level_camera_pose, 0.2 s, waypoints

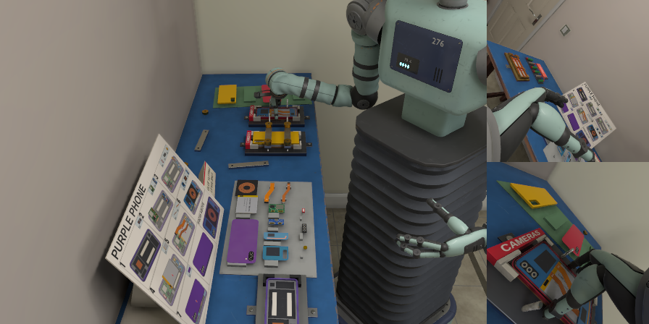R 86 840 1466, 3 100 1, 7 -1 100, 53, tips 13 -5 105, 13 83 106, 6 38 53. L 291 580 588, -69 -6 72, 71 -29 65, 81, tips 13 10 103, 18 -89 104, 3 -89 105. Base. Camera 1688, -3 59 81, 100 5 0
R522710616503600501507499600053t500500500i500500500m500500500 L573645397431494572571471565081t500500500i500500500m500500500 B500500500

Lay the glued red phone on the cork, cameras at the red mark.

R521708620502600501505498600055t500499500i500503499
